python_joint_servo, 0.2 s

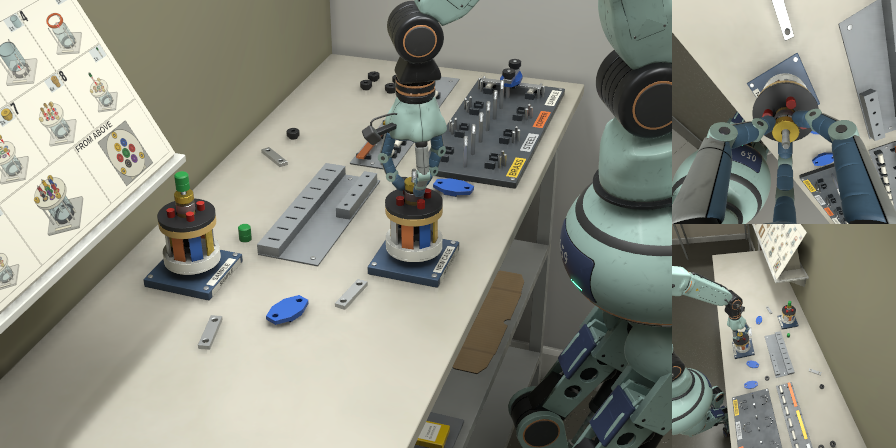R joints 1 2 129 0 41 88, 332 -6 151, -1 0 -100, 1 -100 0, 23, tips 0 -19 146, 21 7 147, -14 10 146. Torso joints 279. Base. Camera 636 1422 977, -10 -84 -52, -99 14 -4
arm.servo_j([0.017, 0.043, 2.248, 0.002, 0.724, 1.542])
arm.gripper.move(0.023)
arm.move_thumb(0.000, -0.019, 0.146)
arm.move_index(0.021, 0.007, 0.147)
arm.move_middle(-0.014, 0.010, 0.146)
torso.move(0.279)
base.move(0.000, 0.000, 0.000)

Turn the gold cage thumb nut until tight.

arm.servo_j([0.018, 0.042, 2.244, 0.001, 0.730, 1.546])
arm.gripper.move(0.028)
arm.move_thumb(0.000, -0.022, 0.146)
arm.move_index(0.024, 0.009, 0.147)
arm.move_middle(-0.017, 0.011, 0.146)
